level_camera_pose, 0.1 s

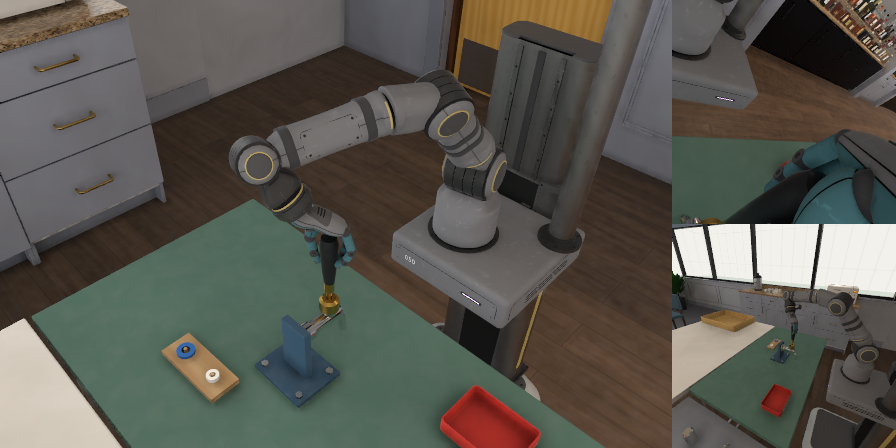R -9 674 725, 0 100 0, 99 0 -13, 20, tips 12 22 105, 20 55 106, 5 55 105. Base. Camera 899, 0 64 77, 100 0 0
R498669431500600500599500487020t500500500i500500500m500500500 B500500500

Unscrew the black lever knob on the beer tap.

R498669431500600500597500477020t500499500i500501500m500501500
